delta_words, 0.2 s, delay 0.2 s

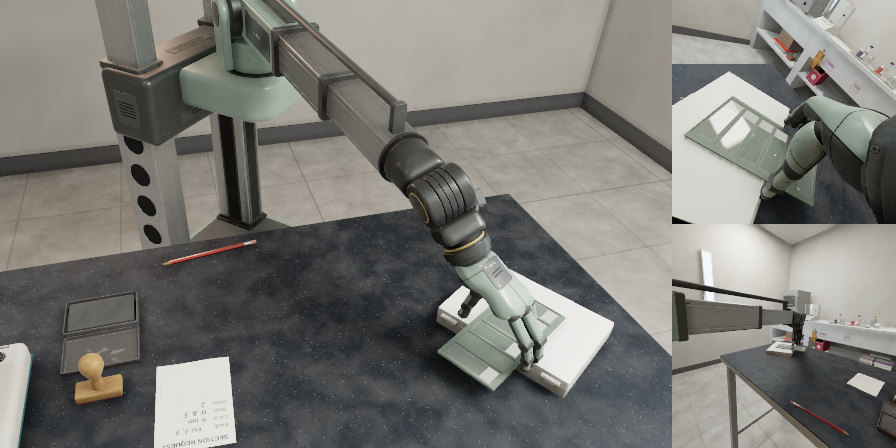R 251 646 609, 5 100 4, 72 -1 -69, 96, tips 16 -13 123, 21 103 125, 4 106 125, -12 107 122. Camera 701, 1 60 80, 100 -2 0

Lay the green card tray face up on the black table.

R left 7 down 1 near 8 tipaway 2 tipright 2i500502499m500499500r500500500
